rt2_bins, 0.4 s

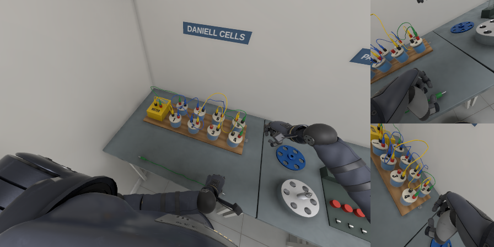R 550 -210 208, 0 0 -100, 91 42 0, 9, tips 18 30 107, 18 64 108, 6 44 74, -10 40 66, -21 39 60. L 311 -78 34, -1 -24 -97, -100 4 0, 9, tips 17 -30 106, 18 -64 108, 7 -43 74, -10 -40 66, -22 -39 59. Base. Camera 120 26 752, 56 21 -80, 35 -94 0

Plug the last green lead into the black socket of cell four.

0 128 128 128 128 128 128 232 128 128 128 128 128 128 128 128 128 128 128 128 128 128 128 128 128 126 128 128 128 232 128 128 128 128 128 128 128 128 128 128 128 128 128 128 128 128 128 128
